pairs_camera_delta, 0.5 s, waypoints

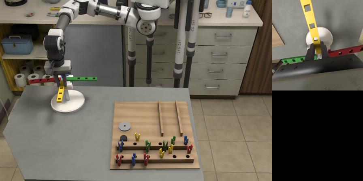R -350 -30 1383, 0 76 65, -100 5 -5, 20. Base. Camera 1030, 0 -76 -64

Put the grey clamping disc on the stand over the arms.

position x=+1 y=-3 z=-3 rotation rx=+0.0 ry=+0.1 rz=-0.1 grip=+17 | base forward=+0 left=+0 turn_left=+0.0
